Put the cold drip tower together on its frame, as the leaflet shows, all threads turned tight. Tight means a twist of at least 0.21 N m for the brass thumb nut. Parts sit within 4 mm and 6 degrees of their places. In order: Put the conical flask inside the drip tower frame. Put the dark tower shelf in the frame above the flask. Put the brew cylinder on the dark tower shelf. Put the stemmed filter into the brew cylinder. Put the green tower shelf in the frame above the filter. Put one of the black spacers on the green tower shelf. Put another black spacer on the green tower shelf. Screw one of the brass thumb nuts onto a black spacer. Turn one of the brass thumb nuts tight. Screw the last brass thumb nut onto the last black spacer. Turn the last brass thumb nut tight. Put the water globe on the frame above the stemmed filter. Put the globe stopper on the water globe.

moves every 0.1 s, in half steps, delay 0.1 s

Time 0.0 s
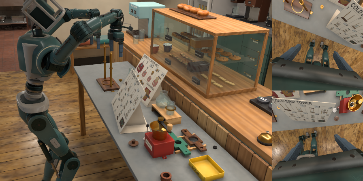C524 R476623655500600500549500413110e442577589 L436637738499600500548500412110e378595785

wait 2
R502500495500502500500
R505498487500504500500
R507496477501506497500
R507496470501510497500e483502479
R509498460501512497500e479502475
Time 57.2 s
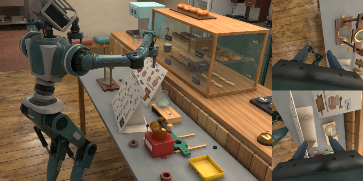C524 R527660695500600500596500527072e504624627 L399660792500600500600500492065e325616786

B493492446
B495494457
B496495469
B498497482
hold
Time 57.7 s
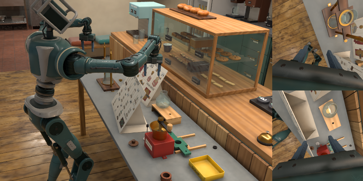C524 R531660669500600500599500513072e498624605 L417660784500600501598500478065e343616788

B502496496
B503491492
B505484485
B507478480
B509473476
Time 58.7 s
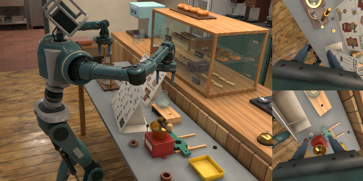C524 R550660632500600500600500498072e508624573 L456660762500600500593500464065e383616778

B512462465
B511464467
B510466469
B510470472
B509474475
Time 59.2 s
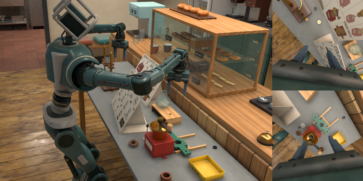C524 R562660601500600500599500486072e513624547 L483660741500600500588500453065e412616765

B507479480
B505484485
B504489490
hold
hold
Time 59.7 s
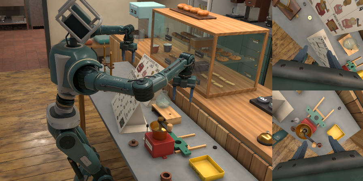C524 R565660587500600500598500481072e514624536 L494660731500600501586500449065e424616759

hold
hold
hold
hold
hold
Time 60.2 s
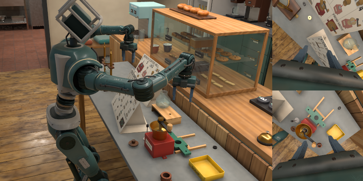C524 R565660588500600500598500481072e514624537 L493660732500600500586500449065e424616759

R502508504500492500532 L500502464502506499492
R505520506500480500500 L504506427502512499500
R509532509500470500500 L506508399504518498492
R510536511500464500500 L507510390504520498500
R511538513500462500500 L505512386503520496500e563486474
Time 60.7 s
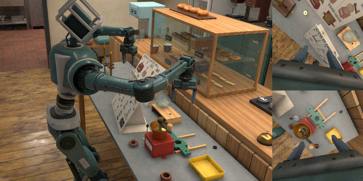C524 R567666590500600500600500500101e515626538 L494662713502600503580500439065e433615756

R511540513500460500500 L507514386501520497500e568482467
R511540513500460500500 L508516385501520497492
R511540513500460500500 L509518387501520497500
R511540513500462500500 L510520388503520496500
R509540514500460500500 L512522387503520496492
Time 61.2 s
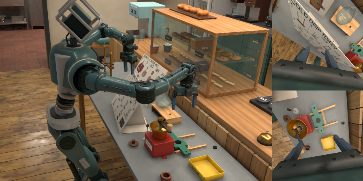C524 R569676593500600500593500536104e517630541 L496666684505600505567500426050e453612745

R511538513500460500500 L516522387503520496500e580494426
R511540513500462500500 L517522389501520497494e572492420
R511540513502462499500 L520524390500520496500
R509540514500460500500 L520526390502520495500
R509540514500460500500 L523528391502520495500
